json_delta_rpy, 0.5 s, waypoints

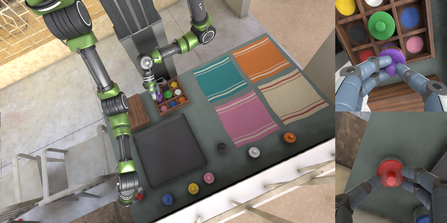R 633 -394 54, 0 0 -100, -52 85 0, 31, tips 0 -25 145, 12 24 146, -12 23 146. L 175 -78 100, 0 1 -100, 93 -37 0, 3, tips 0 13 144, 12 -8 146, -12 -7 146. Base. Camera 771 -46 1081, -43 -2 -90, 40 90 -20

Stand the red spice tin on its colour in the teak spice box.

{"right": {"position": {"x": 0.4, "y": 0.2, "z": -1.7}, "rotation": {"roll": 0.0, "pitch": -0.1, "yaw": 0.0}, "grip": 0.23, "thumb": {"thumb_x": 0.0, "thumb_y": 1.6, "thumb_z": 0.0}, "index": {"index_x": 0.0, "index_y": -1.4, "index_z": 0.0}, "middle": {"middle_x": 0.0, "middle_y": -1.3, "middle_z": 0.0}}, "left": {"position": {"x": -0.6, "y": 0.6, "z": -7.3}, "rotation": {"roll": -0.4, "pitch": 0.2, "yaw": 0.0}, "grip": 0.00, "thumb": {"thumb_x": 0.0, "thumb_y": -10.9, "thumb_z": -4.1}, "index": {"index_x": 0.0, "index_y": 8.7, "index_z": -3.7}, "middle": {"middle_x": 0.0, "middle_y": 9.6, "middle_z": -4.6}}, "base": {"forward": 0.1, "left": 0.0, "turn_left": 0.0}}
